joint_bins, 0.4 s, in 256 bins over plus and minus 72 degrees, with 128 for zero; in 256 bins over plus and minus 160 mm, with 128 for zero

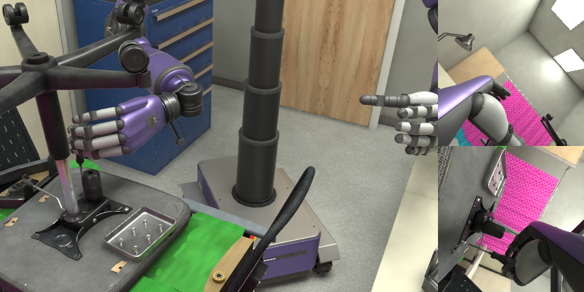R joints -15 21 -13 105 -69 -88 17, 443 -719 915, -30 -93 -19, 94 -32 10, 26, tips 27 55 217, 37 106 219, 8 109 219, -21 105 213, -48 107 191. L joints 33 27 -58 71 -1 41 126, 754 12 1080, -19 -98 10, -96 16 -24, 168, tips 26 18 216, 37 -182 218, 7 -183 219, -22 -184 213, -49 -181 180. Torso joints 688. Camera 1647 -705 1605, -81 26 -52, 29 96 2

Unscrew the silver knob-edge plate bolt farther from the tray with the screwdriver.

110 145 124 140 129 146 139 18 128 128 128 128 128 128 128 128 128 128 128 128 128 128 128 128 128 128 128 128 128 128 255 128 128 128 128 128 128 128 128 128 128 128 128 128 128 128 127
